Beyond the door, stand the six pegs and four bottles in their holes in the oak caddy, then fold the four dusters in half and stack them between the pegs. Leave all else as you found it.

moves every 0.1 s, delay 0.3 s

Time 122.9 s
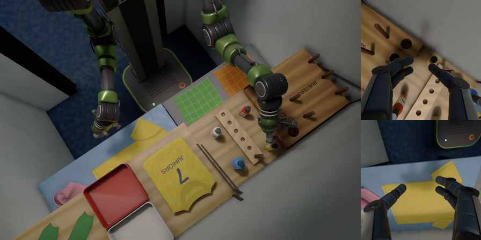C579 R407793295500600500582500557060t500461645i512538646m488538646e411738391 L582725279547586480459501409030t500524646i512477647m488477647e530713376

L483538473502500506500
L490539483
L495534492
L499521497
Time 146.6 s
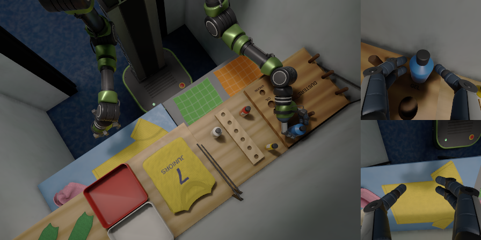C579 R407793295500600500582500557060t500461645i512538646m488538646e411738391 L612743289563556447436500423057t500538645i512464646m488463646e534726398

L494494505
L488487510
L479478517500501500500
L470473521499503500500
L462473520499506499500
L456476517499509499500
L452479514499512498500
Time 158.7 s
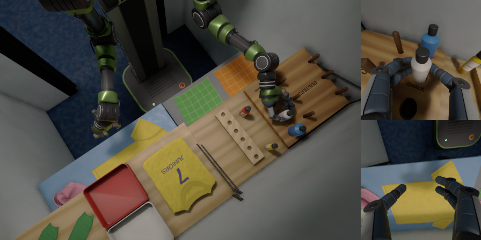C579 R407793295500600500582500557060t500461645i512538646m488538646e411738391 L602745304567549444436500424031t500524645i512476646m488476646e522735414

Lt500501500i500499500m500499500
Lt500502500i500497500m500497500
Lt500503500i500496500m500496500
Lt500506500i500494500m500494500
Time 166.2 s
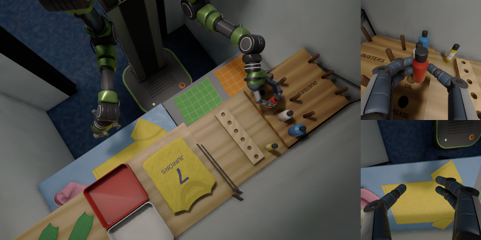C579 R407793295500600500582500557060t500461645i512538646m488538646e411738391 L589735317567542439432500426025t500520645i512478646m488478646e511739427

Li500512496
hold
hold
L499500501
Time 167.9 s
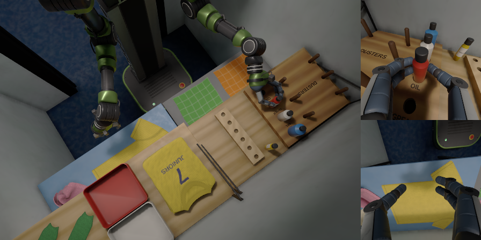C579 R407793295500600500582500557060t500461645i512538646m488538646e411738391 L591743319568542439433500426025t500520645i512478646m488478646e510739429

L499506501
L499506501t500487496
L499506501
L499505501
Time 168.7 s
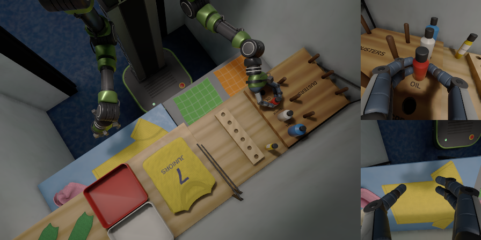C579 R407793295500600500582500557060t500461645i512538646m488538646e411738391 L591746319568541439433500426025t500520645i512478646m488479646e509739429

hold
hold
hold
Lt500490497i500508497m500509498
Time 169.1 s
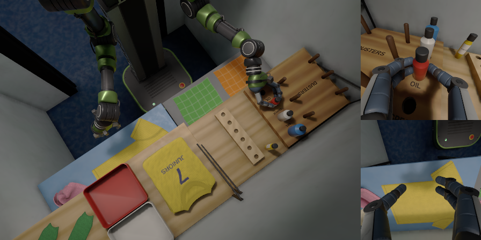C579 R407793295500600500582500557060t500461645i512538646m488538646e411738390 L591746319568542439433500426025t500520645i512478646m488479646e509739429

Lt500497499i500502499m500503499
Lt500501500i500499500m500499500
Lt500502500i500498500m500498500
Lt500503500i500497500m500497500
Lt500505500i500496500m500496500
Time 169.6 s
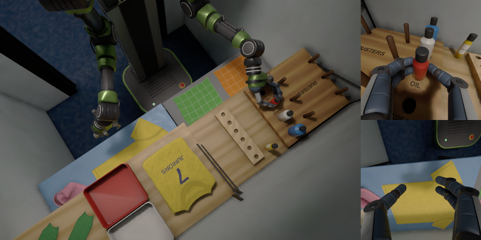C579 R407793295500600500582500557060t500461645i512538646m488538646e411738391 L591746319568542439433500426026t500521645i512477646m488478646e509739429

Lt500510500i500492500m500492500
Li500494500
hold
hold
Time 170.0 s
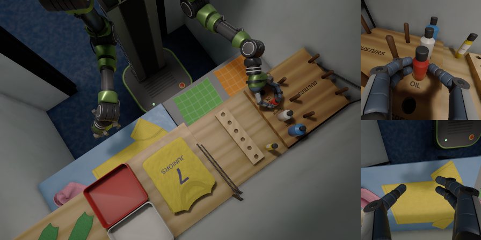C579 R407793295500600500582500557060t500461645i512538646m488538646e411738390 L591746319568542439433500426035t500526645i512474646m488474647e509739429

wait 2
L499498503
L494493507
L487487512
L479477514
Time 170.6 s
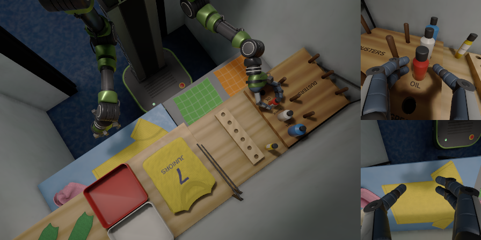C579 R407793295500600500582500557060t500461645i512538646m488538646e411738391 L591746319568542439433500426047t500533645i512469646m488468647e509739429

L473468513
L471461505
L473461494500501500500
L477469479
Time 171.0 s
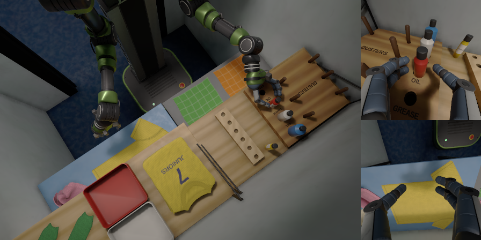C579 R407793295500600500582500557060t500461645i512538646m488538646e411738391 L587741322568542439433500426047t500533645i512469646m488468647e506740433

L482480466499502499500
L486493456498503499500
L488501450497503499500
L490506448498503498500
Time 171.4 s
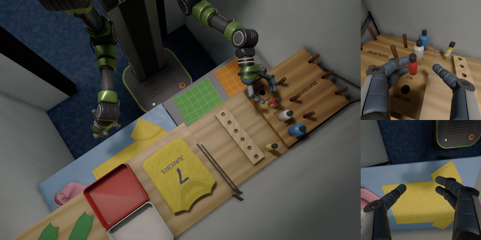C579 R407793295500600500582500557060t500461645i512538646m488538646e411738390 L578730319567542439433501426047t500533645i512469646m488468647e507739430

L492509449498503498500
L498515451498503498500
L504522454498503499500
L511529457
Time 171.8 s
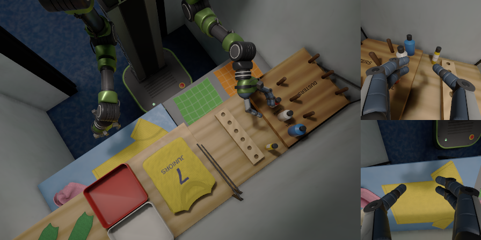C579 R407793295500600500582500557060t500461645i512538646m488538646e411738390 L575730302566539436431500428047t500533645i512469646m488468647e512738420

L515532460499502499500
L520533462
L523531464
L523525470499501500500
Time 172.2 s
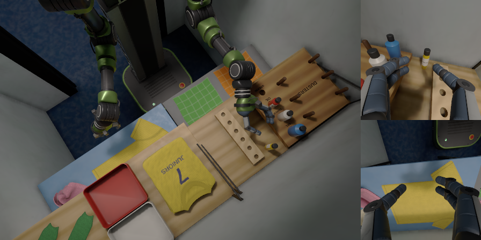C579 R407793295500600500582500557060t500461645i512538646m488538646e411738391 L576737286565537434429500430047t500533645i512469646m488468647e516735410

L519518478
L512509489
L506504496
hold
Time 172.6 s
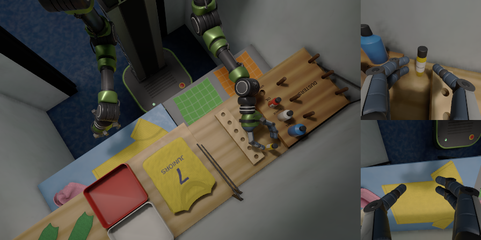C579 R407793295500600500582500557060t500461645i512538646m488538646e411738391 L584747274565536433428500431047t500533645i512469646m488468647e522731401

hold
hold
Lt500499500m500501500
Lt500495500i500504500m500505500
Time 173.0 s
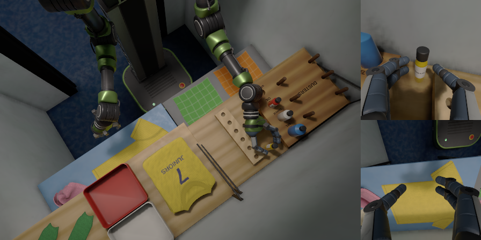C579 R407793295500600500582500557060t500461645i512538646m488538646e411738391 L586749272564536432428500431047t500533645i512469646m488468647e523730399

L500500501
Lt500495500i500504500m500505500
Lt500495500i500504500m500505500
Lt500495500i500504500m500505500
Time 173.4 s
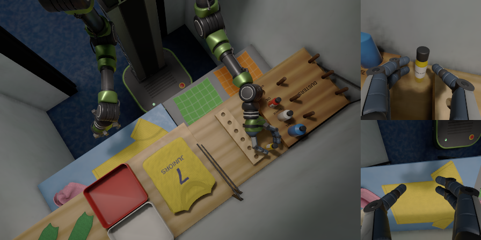C579 R407793295500600500582500557060t500461645i512538646m488538646e411738391 L586749272564536432428500431041t500530645i512471646m488472647e523730399

Lt500495500i500504500m500505500
Lt500495500i500504500m500505500
Lt500495500i500504500m500505500
Lt500495500i500504500m500505500
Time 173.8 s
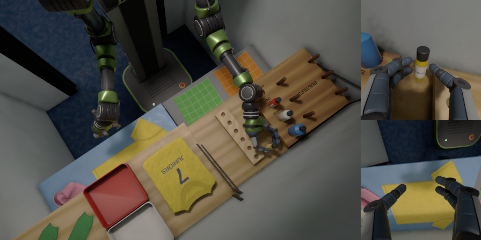C579 R407793295500600500582500557060t500461645i512538646m488538646e411738391 L586749272564536432428500431030t500524645i512476646m488477647e523730399

Lt500495500i500504500m500505500
Lt500501500i500504501m500500499
Lt500501500i500504501
Lt500496499i500501500m500504499
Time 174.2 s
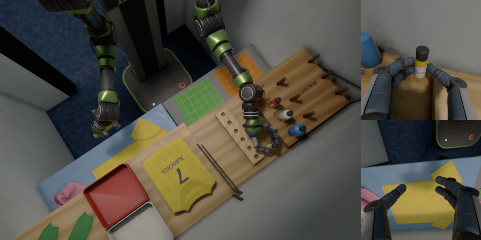C579 R407793295500600500582500557060t500461645i512538646m488538646e411738391 L586749272564536432428500431021t500519646i512480646m488481647e523730399

Lt500489496i500504498m500508498
Lt500484494i500508496m500512497
Lt500484494i500510496m500513496
Lt500486495i500511496
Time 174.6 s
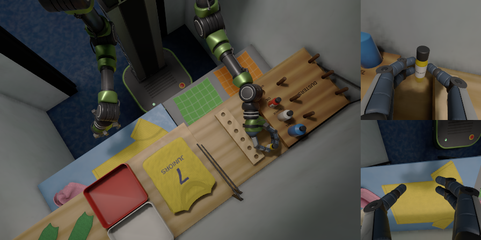C579 R407793295500600500582500557060t500461645i512538646m488538646e411738391 L586749272564536432428500431019t500518645i512481647m488482646e523730399

Lm500514495
L500494501
L499486501
L496477506
L490471514
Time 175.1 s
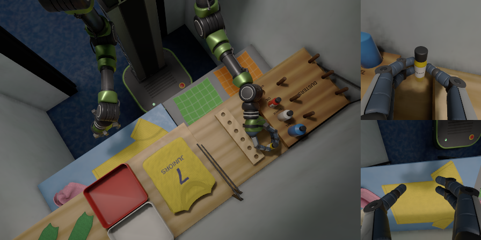C579 R407793295500600500582500557060t500461645i512538646m488538646e411738391 L586749272564536432428500431018t500517645i512482646m488482647e523730399

L483472525500499500500
L478475535
L476482542
L476488546500499500500
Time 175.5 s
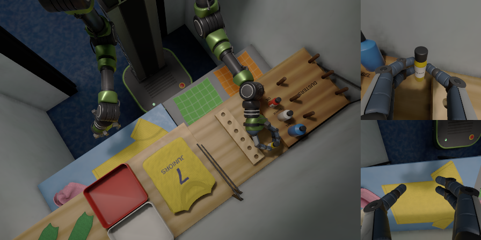C579 R407793295500600500582500557060t500461645i512538646m488538646e411738391 L584742274564536432428500431018t500517645i512482646m488482647e521732402

L476492548
L477494549500499500500
L478495550
L479495550500499500500
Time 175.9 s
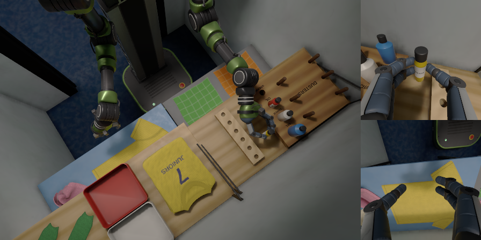C579 R407793295500600500582500557060t500461645i512538646m488538646e411738391 L577737288565536433428500430018t500517645i512482646m488482647e514737414

L485496550
L495496550500498499500
L506498550
L515499549
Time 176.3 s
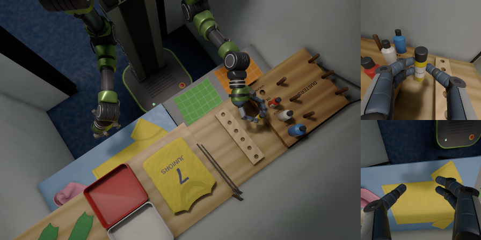C579 R407793295500600500582500557060t500461645i512538646m488538646e411738391 L569735304565537434429500430018t500517645i512482646m488482647e507739429

L523503546500499500500
L529508541
L530512533
L527513525
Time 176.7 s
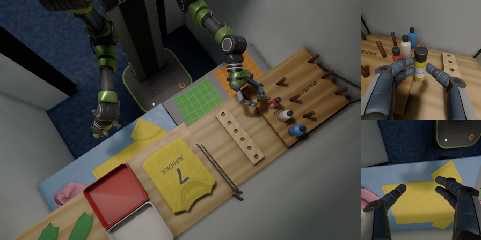C579 R407793295500600500582500557060t500461645i512538646m488538646e411738390 L571735320566536435430500429018t500517645i512482646m488482647e501739439

L520511516
hold
hold
hold
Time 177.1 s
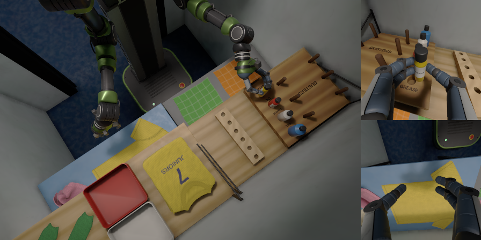C579 R407793295500600500582500557060t500461645i512538646m488538646e411738390 L580738330567536435430500429018t500517645i512482646m488482647e499739441

hold
Lt500488496m500515495
hold
hold
L500501501503499500500
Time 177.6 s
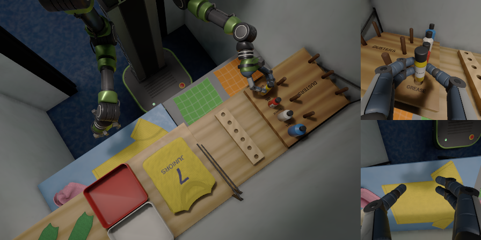C579 R407793295500600500582500557060t500461645i512538646m488538646e411738390 L582740332567536435430500428018t500517645i512482646m488482647e499739441

L499501501505499501500
L499502500506500501500
L499502500505500501500
L499503501
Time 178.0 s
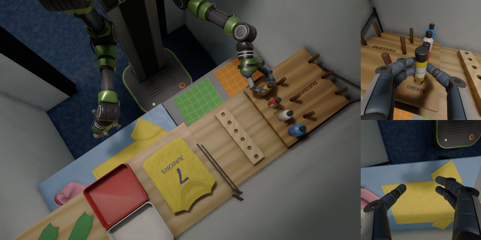C579 R407793295500600500582500557060t500461645i512538646m488538646e411738390 L582740332567537436431501428018t500517645i512482646m488483647e499739440

L499505501
L499506501
L499506501
L500506501
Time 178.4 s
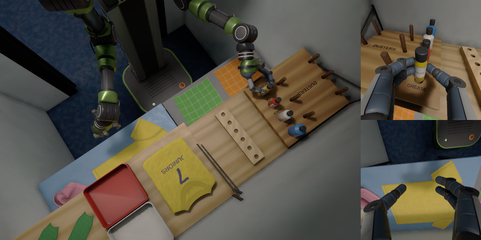C579 R407793295500600500582500557060t500461645i512538646m488538646e411738390 L582741331567541438431504428018t500517645i512482646m488483647e500739440

L500506501
L500506501
L499506502
L499506502
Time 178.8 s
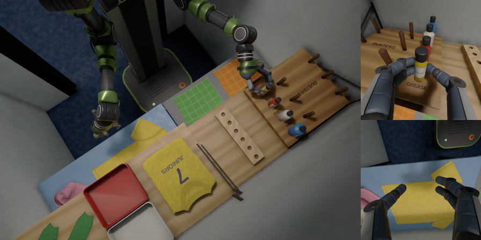C579 R407793295500600500582500557060t500461645i512538646m488538646e411738390 L582743331567542438431504428018t500517645i512482646m488483647e500739440

L499506501
L500506501
L500506501
L500506501
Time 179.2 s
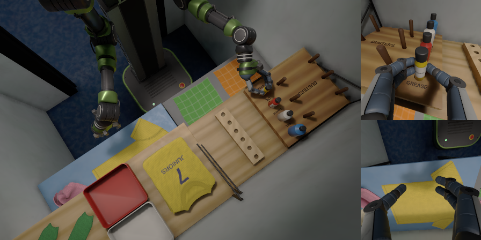C579 R407793295500600500582500557060t500461645i512538646m488538646e411738390 L582746331567542438431504428018t500517645i512482646m488483647e499739440

L499505501
L499499501
hold
hold
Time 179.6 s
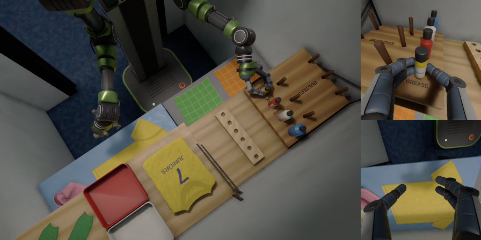C579 R407793295500600500582500557060t500461645i512538646m488538646e411738390 L582747331567541438431504428018t500517645i512482646m488483646e499739441

hold
hold
hold
R500499502t500499500i500501500m500501500 Lt500488496i500510496m500514494
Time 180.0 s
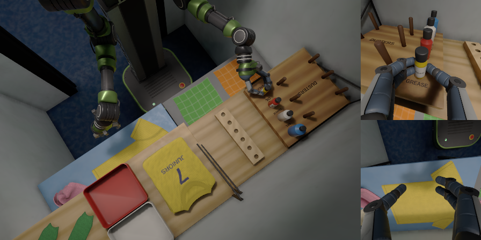C579 R407793295500600500582500557060t500461645i512538646m488538646e411738390 L582747331567541438431504428018t500517645i512482646m488483647e499739440

R506500503500497500500t500495500i500505500m500505500 Lt500494498i500505498m500507497
R513500506500493500500 Lt500501500i500499500m500499500
R524501510500488500500 Lt500501500i500498500m500498500
R532501513500485500500 L498499502t500502500i500497500m500497500
R537501515500483500500 L493497508t500503500i500496500m500496500
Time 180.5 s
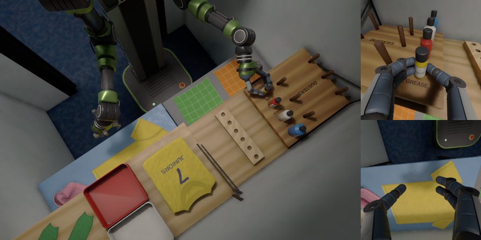C579 R408793295500600500581500558065t500458645i512540647m488540647e411738391 L582747331567541438431504428019t500518645i512482646m488482646e499739440

R539501516500482499500 L486495515t500509500i500492500m500492500
R539501516500481499500 L479494523501498501500t500517500i500484500m500485500
R539502516500481499500 L475496529502496503500t500521500i500480500m500480500
R539502516500481499500 L476500530503492506500i500485500
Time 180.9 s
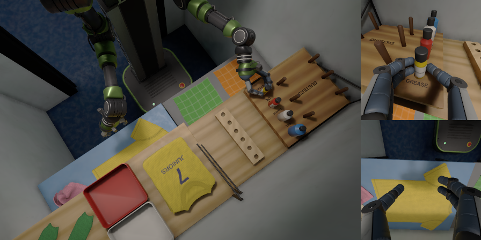C579 R418793299499600500570501571069t500456645i512542646m488542646e406737395 L581747332567542438431504428026t500521646i512478646m488478646e498739442

R540502516500481499500 L480506529504488509500
R540502516500481499500 L485510527505485511500
R540501515500481499500 L489513526506484512500
R540501515500481499500 L490513526506484513500
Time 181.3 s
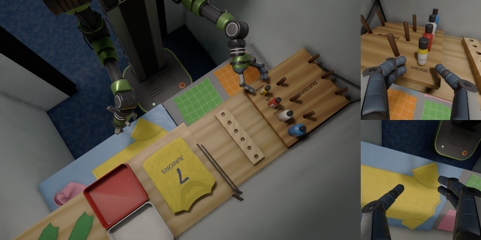C579 R431794304499600500553500585069t500456645i512542646m488542646e400736395 L574746341568546443435503424066t500542646i512459646m488459647e491737451

R540501515500481499500 L490514526506483513500
R540502516500481499500 L491514525506483513500
R540502516500482499500 L491515523506483513500
R541502517500482499500 L493517520505483514500
